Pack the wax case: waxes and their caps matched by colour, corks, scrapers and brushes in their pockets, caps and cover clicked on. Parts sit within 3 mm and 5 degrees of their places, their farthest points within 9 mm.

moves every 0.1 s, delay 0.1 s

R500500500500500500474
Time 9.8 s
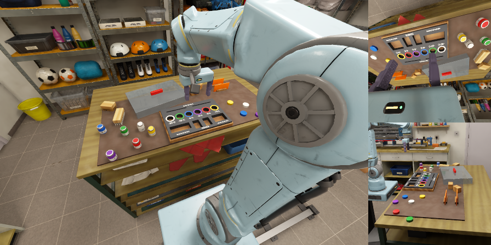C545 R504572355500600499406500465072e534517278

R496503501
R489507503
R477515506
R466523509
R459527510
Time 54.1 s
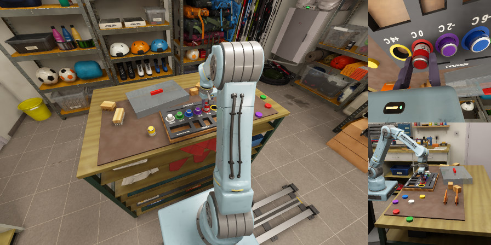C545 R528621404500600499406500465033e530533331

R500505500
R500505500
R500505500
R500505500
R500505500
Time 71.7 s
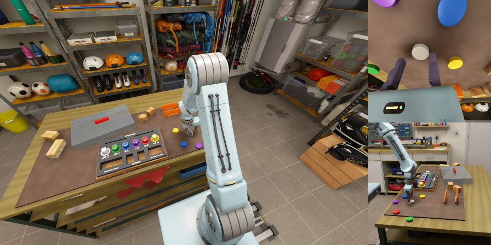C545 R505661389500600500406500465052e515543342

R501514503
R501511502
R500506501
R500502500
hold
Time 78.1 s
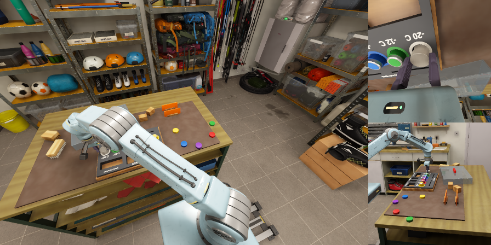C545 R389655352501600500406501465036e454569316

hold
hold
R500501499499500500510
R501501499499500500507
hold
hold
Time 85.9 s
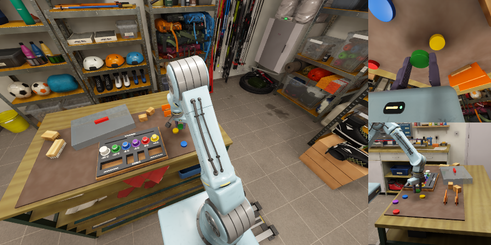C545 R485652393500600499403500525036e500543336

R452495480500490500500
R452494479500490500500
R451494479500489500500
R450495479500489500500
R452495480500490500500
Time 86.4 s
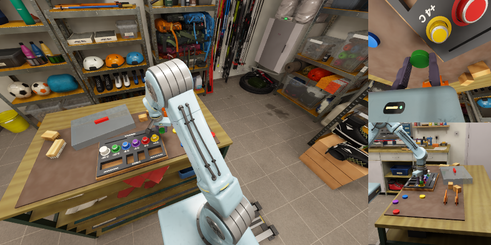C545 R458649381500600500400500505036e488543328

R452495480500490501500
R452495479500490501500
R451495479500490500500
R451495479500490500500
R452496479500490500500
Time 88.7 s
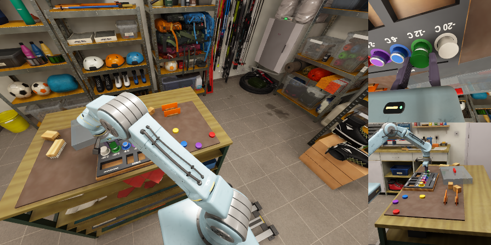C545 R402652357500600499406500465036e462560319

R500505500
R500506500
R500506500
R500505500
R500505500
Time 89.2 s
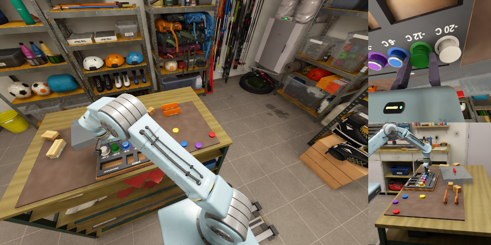C545 R402655357500600499406500465036e461561319

R500506500
R500508500
R500510500
R500513500
R500515500
R499501501500500500500
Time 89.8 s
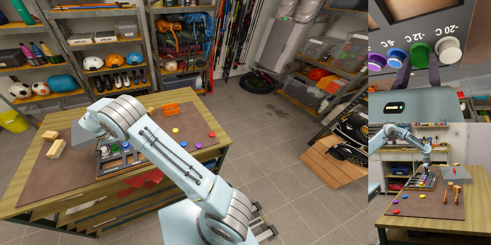C545 R402656357501600500406501465036e460562319

R499500501499500500500
R500501500
hold
hold
hold
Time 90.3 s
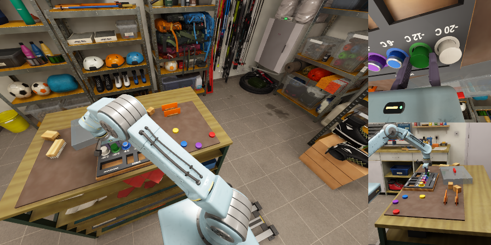C545 R402656357500600499406500465036e461561319

R500501500500500500510
R501501500499500500507
hold
hold
R500499499
R499494499
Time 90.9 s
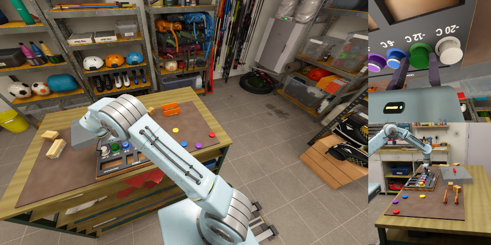C545 R402656357500600499406500465043e461561320

R499487499500500500509
R510482501
R528481504
R543485506
R549493505
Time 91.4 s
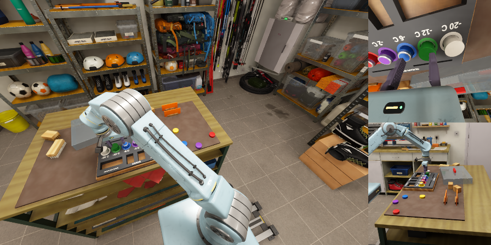C545 R410648358500600499406500465052e469552319

R551500506
R553503506
R553504506
R552505506
R552506506
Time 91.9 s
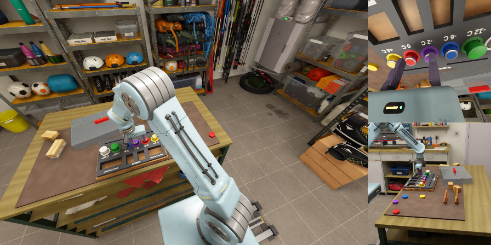C545 R439648361500600499406499465052e485541321

R552506506
R552505506
R551505506501499500500
R551506506
R552506506
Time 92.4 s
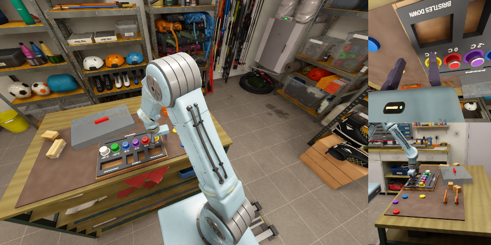C545 R467652365500600499407499464052e499535324

R550508506
R548510506
R539511505
R528512503
R517510502
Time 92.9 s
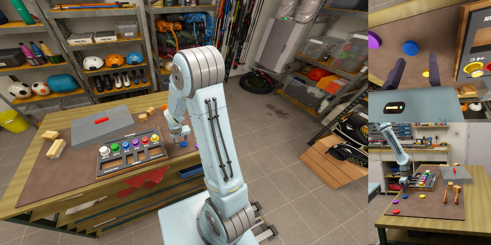C545 R492657368499600499407499464052e510535330

R507506501500500499500
R501503500
hold
hold
hold
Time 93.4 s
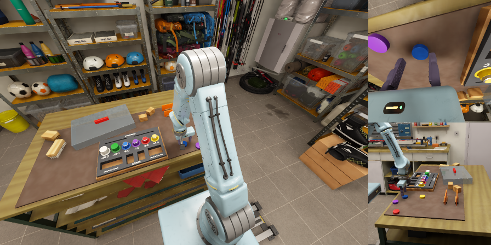C545 R495659368500600499407500464052e510536331

R500500500
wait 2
R500505502500500500497
R500510503
R501513504
R501513503
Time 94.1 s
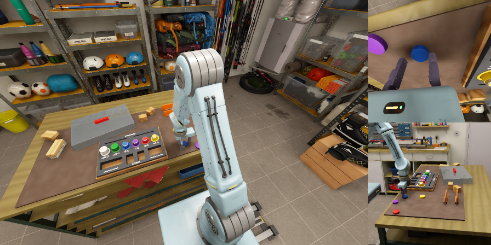C545 R495663369500600499407500464049e509538334

R501510502
R500506501
hold
R500501500
R500500500500500500479
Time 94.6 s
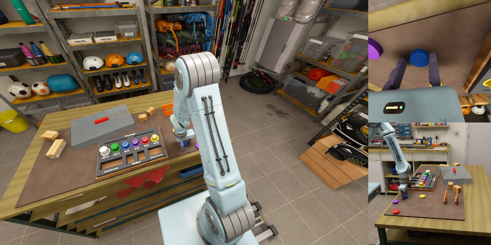C545 R495666370500600499407500464049e508540337

hold
hold
hold
hold
hold
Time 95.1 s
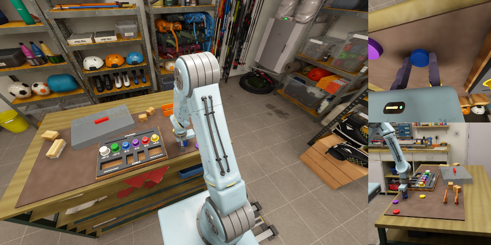C545 R495666370500600499407500464036e508540337

R500499500
R499492500
R495484499
R481479498
R466477497
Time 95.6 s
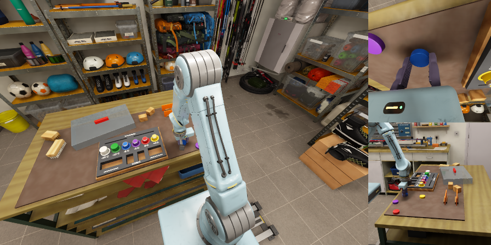C545 R491660369500600499407500464036e508537332

R456480495
R451485495
R450489496
R449490495
R449491494500500501500
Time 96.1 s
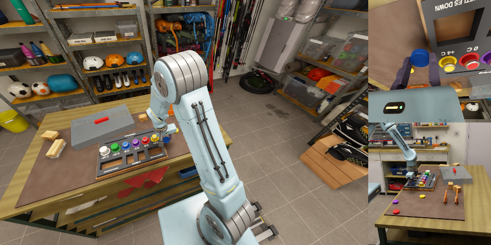C545 R465651367501600499407500464036e496537324

R449492495
R449492496
R449492495
R448493495
R449495495
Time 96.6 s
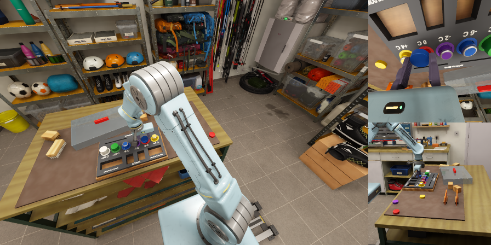C545 R437647364500600499407500464036e483542321

R451500495
R456504496
R465508497
R477511498
R489509499
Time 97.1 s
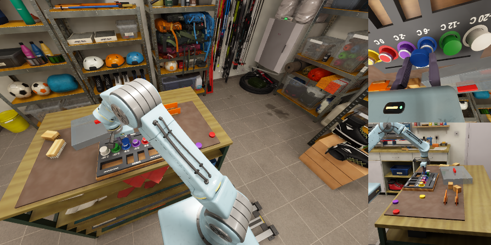C545 R416650361500600499407500464036e470552321

R496505500
hold
hold
R500500500
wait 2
R500501500
R500502500
R500504500
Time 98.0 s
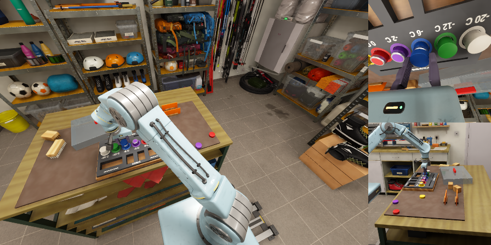C545 R415651361500600499407500464036e469554321

R501505500
R501505500
R500504500
R500505500500500499500
R500505500
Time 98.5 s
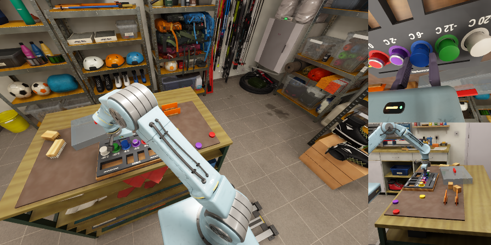C545 R415654361500600499406500465036e468555322

R500506500
R500505500
R500507500
R500509500
R500511500
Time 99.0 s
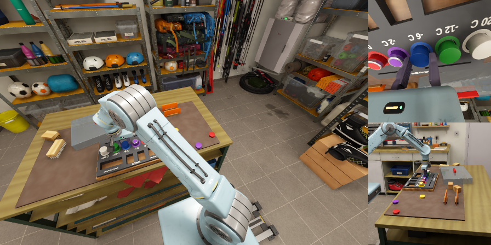C545 R415655362501600500407501465036e467556322

R500512499
R500514499
R500517499
R499501500
hold
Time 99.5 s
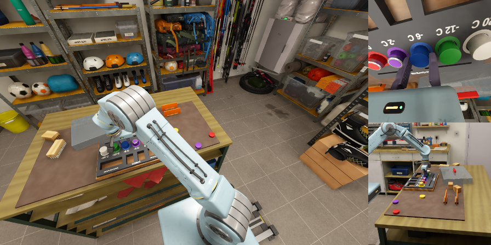C545 R414656362502600500407502464037e467556322

hold
hold
hold
hold
R500499500500500500510
R501499500500500500506
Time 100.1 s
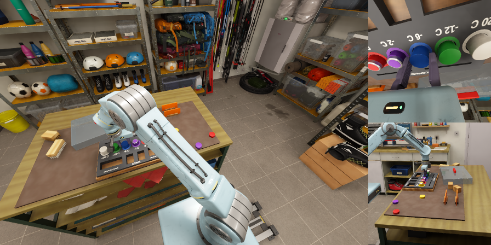C545 R415656361501600499406501465036e468556322

hold
hold
R499497499
R499489499
R508483500500500500509
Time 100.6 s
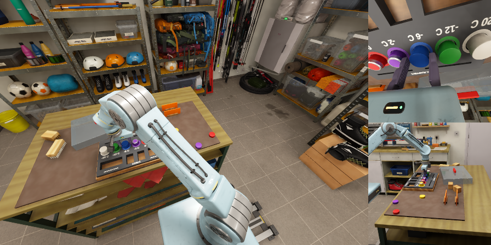C545 R415654361501600499406501465042e468555321

R525480501
R540484501
R548492501
R549499501500500500500
R551502501
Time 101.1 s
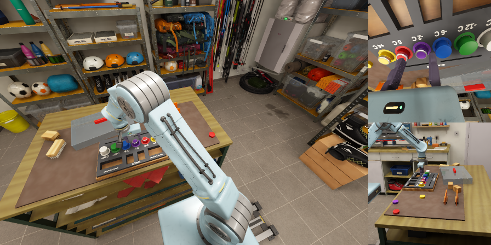C545 R433647362501600499406500465051e482542320

R551504501
R550505502
R550505502500500500500
R551505501
R550505501
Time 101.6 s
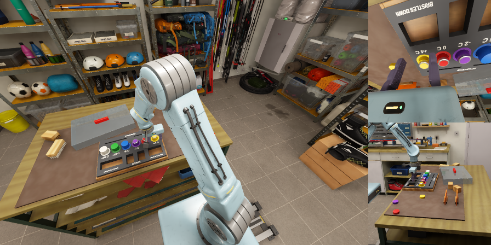C545 R461649363500600499406500465051e496535321

R551505502
R551504502
R550505502
R550506501
R551506501
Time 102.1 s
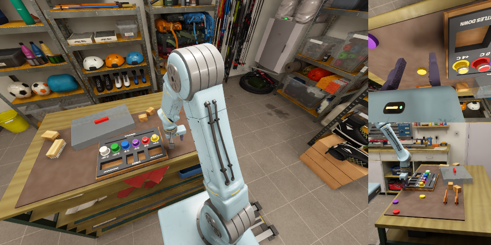C545 R489652364500600499407500465051e510531324

R550507501
R546510502
R538511502
R529511501
R518510500
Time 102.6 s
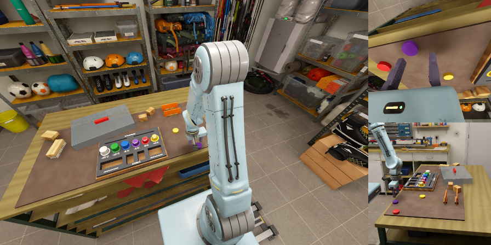C545 R513656365500600499406499465051e522532329

R508507500
R502503500
R500501500
hold
hold
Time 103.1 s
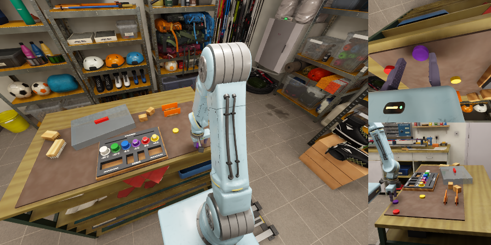C545 R517659365500600499406500465051e523533331

hold
hold
R499504502
R499509505
R500513506
R502514505
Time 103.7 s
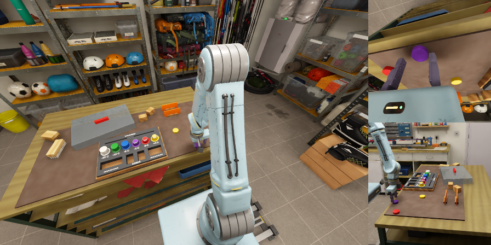C545 R516662366500600499406500465051e522536335

R501511502
R500506501501500500500
hold
hold
hold
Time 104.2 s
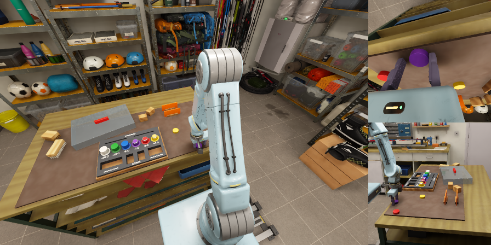C545 R517666367500600500406500465051e522538338

R500501500500500500477
hold
R500500500
hold
hold
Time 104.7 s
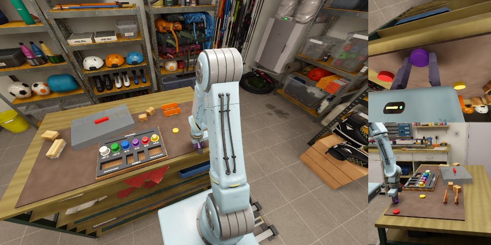C545 R517666367500600500406500465037e522538338

hold
R498496500
R495489500
R483485499
R465484499
